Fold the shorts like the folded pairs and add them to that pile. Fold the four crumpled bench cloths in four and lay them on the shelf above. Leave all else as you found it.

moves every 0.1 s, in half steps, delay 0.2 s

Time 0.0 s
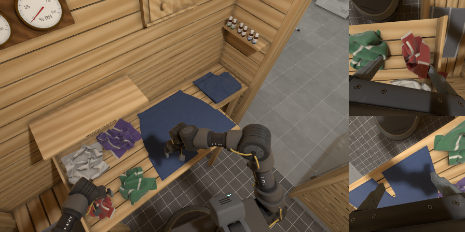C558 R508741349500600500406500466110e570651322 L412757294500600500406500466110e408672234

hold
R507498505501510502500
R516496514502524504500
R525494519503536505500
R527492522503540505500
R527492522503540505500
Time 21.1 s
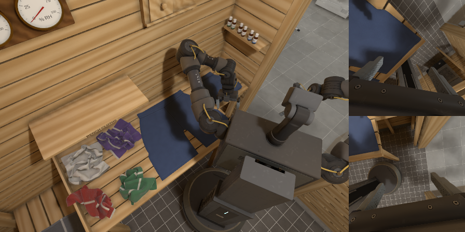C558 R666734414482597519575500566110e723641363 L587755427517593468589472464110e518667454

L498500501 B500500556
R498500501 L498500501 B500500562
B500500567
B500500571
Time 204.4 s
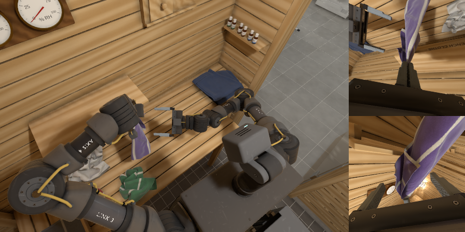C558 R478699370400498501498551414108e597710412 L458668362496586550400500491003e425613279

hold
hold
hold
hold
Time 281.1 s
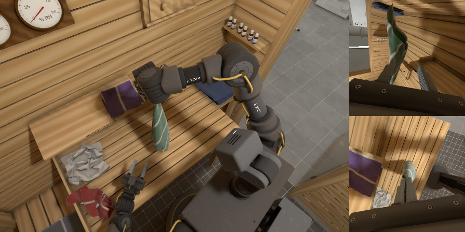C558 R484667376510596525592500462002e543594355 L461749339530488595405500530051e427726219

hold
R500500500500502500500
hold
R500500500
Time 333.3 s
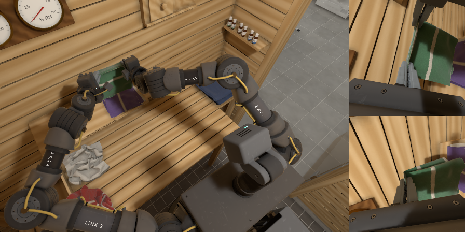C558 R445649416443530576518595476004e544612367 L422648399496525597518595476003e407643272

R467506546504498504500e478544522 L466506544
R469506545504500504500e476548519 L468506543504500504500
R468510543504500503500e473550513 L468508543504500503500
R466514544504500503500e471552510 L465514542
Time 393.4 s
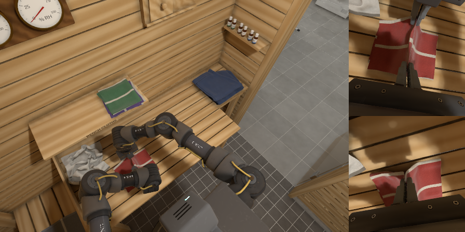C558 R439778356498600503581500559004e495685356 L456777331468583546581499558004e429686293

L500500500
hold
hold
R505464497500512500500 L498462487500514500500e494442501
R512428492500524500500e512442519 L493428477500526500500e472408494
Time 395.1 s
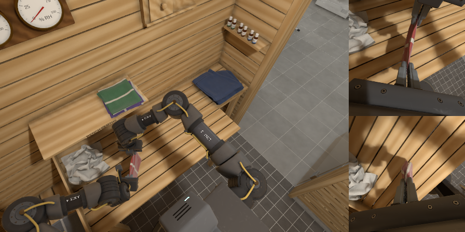C558 R450748350499600504600501495004e504655364 L448746319503583555600500495004e391663264

R516462479504538507500e514460497 L476462496505538506500e465492435
R517462476504538507500e511458495 L474462502504538507500
R517464476504538507500e511462495 L471462505504538507500
R515464477504538507500e508468494 L470462508504540507500
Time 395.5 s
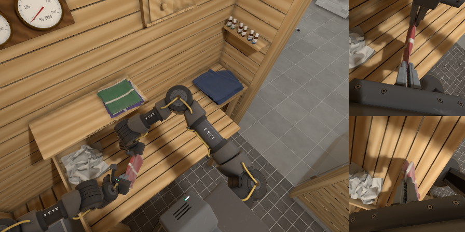C558 R453740346497600506595505469004e507648364 L443738317515582555595504468004e382661250

R512464479504538507500e505464488 L470464508504538507500
R510462479504538507500e504454482 L472462507506538508500
R509462482504540507500e504456482 L474462506506538508500
R508460485504538507500e503466483 L477462503506538508500
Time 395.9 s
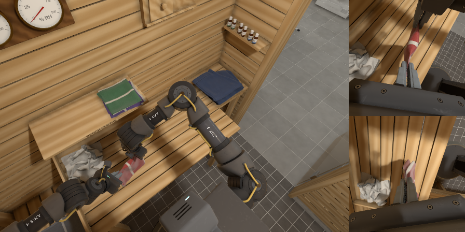C558 R456733342494599510583511446004e509640363 L438731319525582551583510445004e378658240

R502456490507534510500e504456478 L476456501507534510500
R498450496512526514500e505442466 L478450500511526513500
R488436499520516517500e506432459 L475438499518516518500
R484424499526506521500e505434453 L474428497525506523500
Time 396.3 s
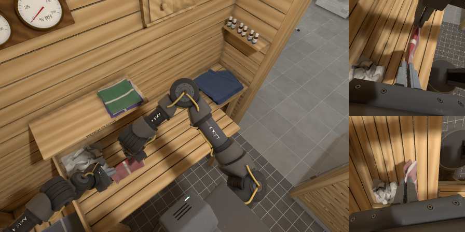C558 R457725339492598515566517427004e509632359 L433723320533581548566517427004e377654235

R479418497530502523500e504430442 L473418496530500525500
R475416499532500524500e506422428 L474416497530498525500
R474414502532500524500e505426421 L475414499530498525500
R472414503532500524500e504436424 L474414502530500525500
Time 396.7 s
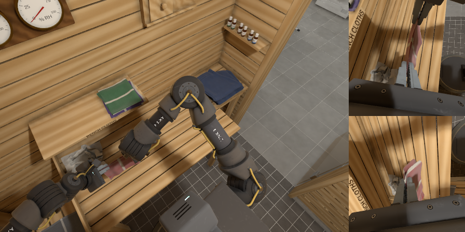C558 R454711338480593531557537427004e510619349 L428710320525577558557537426004e377647228

R471412505532500524500e508436418 L472414503532500524500
R470410508531500522500e512440418 L470410508530500525500
R467406514529500521500e515454432 L466406513529498521500
R462404519526500521500e515466450 L462404519526498521500
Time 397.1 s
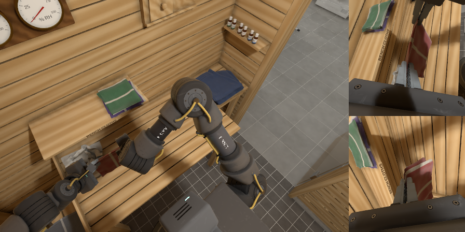C558 R448694339465579550548561437004e512605334 L423693320513566574549561437004e377641219

R459404530525500519500e514474462 L458404528525500519500
R457408535525500519500 L455406536526500521500
R449414541529500521500 L447416542527500522500
R443424547529500521500 L443424547529498521500
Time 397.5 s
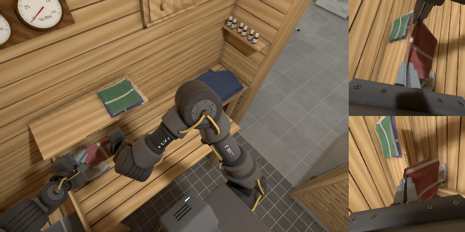C558 R441675342456563564539578450004e515597323 L416674323505552585539578450004e378637213

R437446556525500519500 L436446555525498519500
R431468564519500515500 L430468562519500515500
R429484572514500511500 L426484571514500511500e495524530
R429492576511500508500 L428492574510500506500e500512536
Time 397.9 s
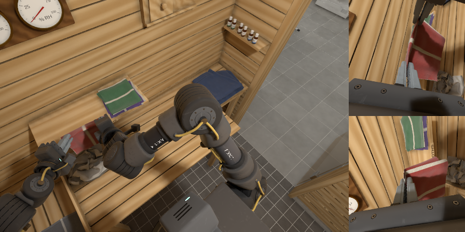C558 R430660351448544573528590465004e513597320 L405659332498537593527590465004e377639213

R429494578508500507500 L430494575507500505500e503508546
R430494575507498505500e465556551 L430494575507500505500e504510552
R430496575506498504500e466566562 L430496575506498504500
R437502574504500504500e467568555 L436500573506498504500
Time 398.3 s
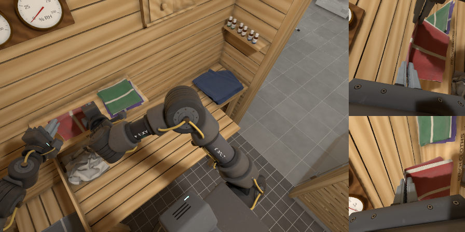C558 R416658366446535577522594472004e506604324 L391656347497530595522593472004e377642220

R458502555 L458500550
hold
R500498500
hold
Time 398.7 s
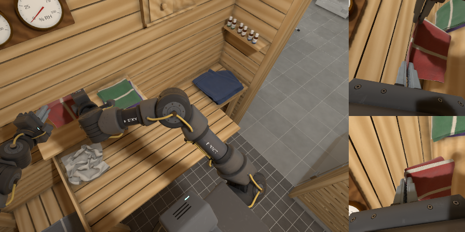C558 R404657380445532578520595475004e500616333 L378656361496526596520595475004e378644231

L504498496500500500500
R501504502500500500500
R498506505
hold
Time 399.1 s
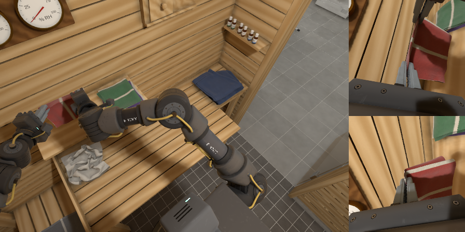C558 R404656379445531578519595476004e500616334 L379655360496525597520595476004e378644231

L501498497
hold
hold
hold
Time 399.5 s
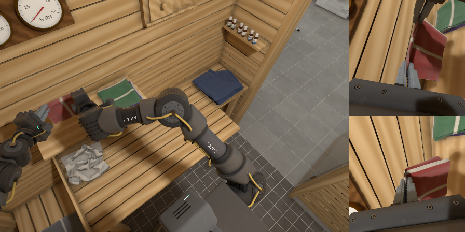C558 R403657380445531577519595476004e500616334 L378656361496526597520595475004e379644231

hold
R501500502
hold
hold
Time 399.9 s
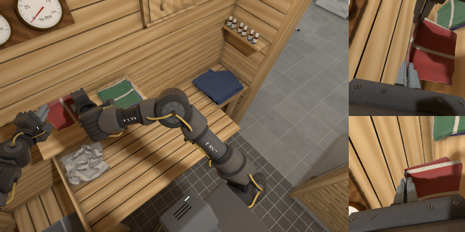C558 R404657380445531577519595476004e499616334 L378656361496526597520595476004e379644231

hold
hold
hold
hold
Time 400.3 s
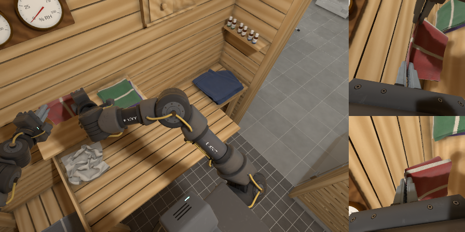C558 R404657379445531577519595476004e500616334 L378656360496526597520595476004e379644231

hold
hold
hold
hold
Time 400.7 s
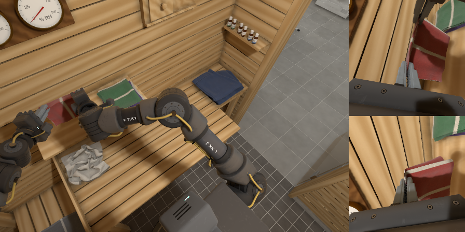C558 R404657380445531577519595476004e500616334 L378656361496526597520595476004e379644231

hold
hold
hold
hold
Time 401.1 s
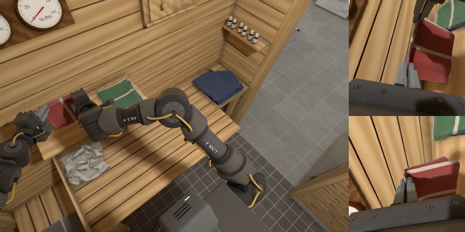C558 R404657380445531577519595476004e500616334 L378656361496526597520595476004e379644231

hold
hold
hold
hold
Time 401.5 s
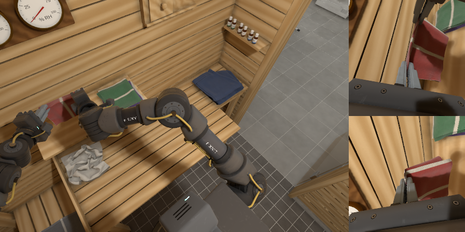C558 R404657380445531577519595476004e500616334 L378656361496526597520595476004e379644231

hold
hold
hold
hold
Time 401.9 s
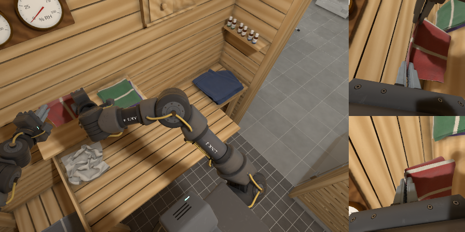C558 R404657380445531577519595476004e500616334 L378656361496526597520595476004e379644231

hold
hold
hold
R488502515503500501500 L488502515501500502500
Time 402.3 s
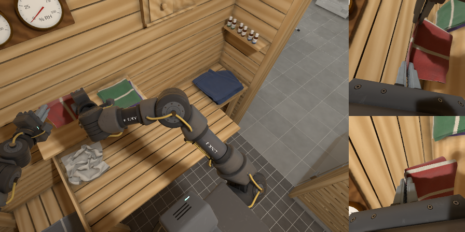C558 R404657380445531577519595476004e500616334 L378656361496526597520595476004e379644231

R475504530e484528513 L473504531504500503500
R467508541504500503500e481540521 L465508542
R464510545e480542519 L463512543504500503500
R466512544504500503500e479544517 L467510541
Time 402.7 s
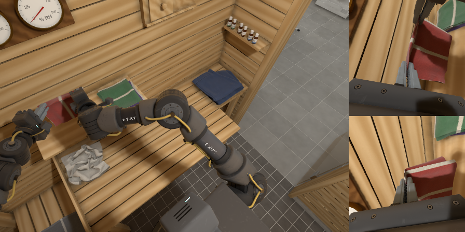C558 R401657382445530578519595477004e498619335 L376656363496525597519595477004e379645234

R469510540504500503500e479546515 L468512539504498503500
R470512538504500504500 L469510536504498503500
R471512539 L470514538504500503500
R469516540504500503500 L469516540
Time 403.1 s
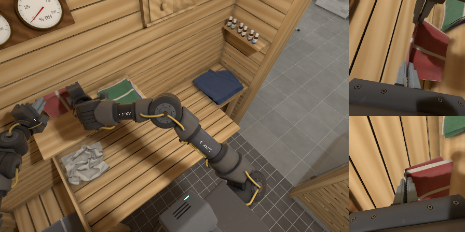C558 R395660391444528578518596478004e494627338 L369658372495523597518596478004e381648242

R469518540e477552503 L469518540e522508547
R470520538 L468520539501498502500e526506547
R475524535 L472522534e525508546
R485532523503500501500e485546505 L484532521503498501500e515518530
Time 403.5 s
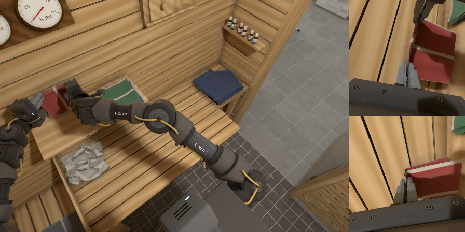C558 R388663398444526579516597480004e489636338 L363662380496521598517596480004e385651251

R495538507 L494538505503500501500
R507542492 L508542489
R518538478500500500500 L517538476500500500500
R526532467497500499500 L525532465497498499500
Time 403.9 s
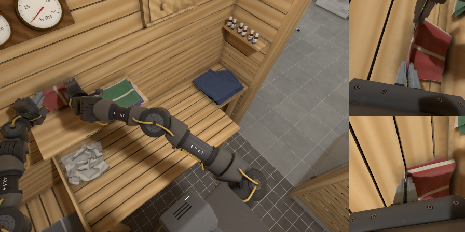C558 R385669403444525579516597481004e486646339 L360668385495520598516597481004e388654257

R530526462 L529526461
R530524462496500497500 L530524462496500497500
R529526463 L529526463
R528528466496500496500 L527528464496500496500
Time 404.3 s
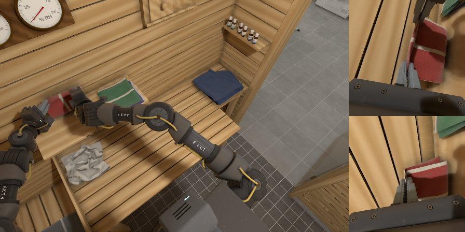C558 R389676398444526579516597480004e490644344 L364675379495521598516597480004e383655250

R528530466493500495500 L527530464493500495500
R529530465493500495500e505494506 L529532463493500495500
R529532465493500495500 L529532463493500495500
R528534466492500493500 L527534464492500493500
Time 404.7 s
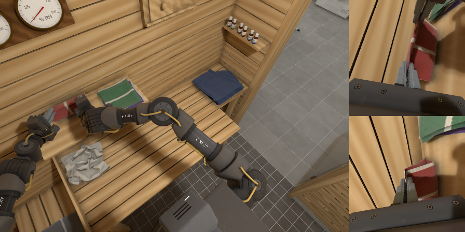C558 R394682391444530578519596477004e493642347 L369680372495524597519595477004e379656242

R526534467489502492500 L526534467490500494500
R526538467488502490500 L526538467487500493500
R525540470488500490500e498496496 L524538468487500491500
R525542470486500489500 L525540470486500489500
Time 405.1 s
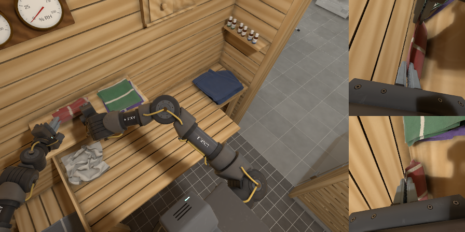C558 R400688384446536576523593472004e494642348 L375687365496530595523593472004e377656236

R523542470485500488500 L525542470485500488500
R524546472481500485500 L523546470481502485500
R520546477480500483500 L519546475479502484500
R512532485486502489500 L511530486486500489500
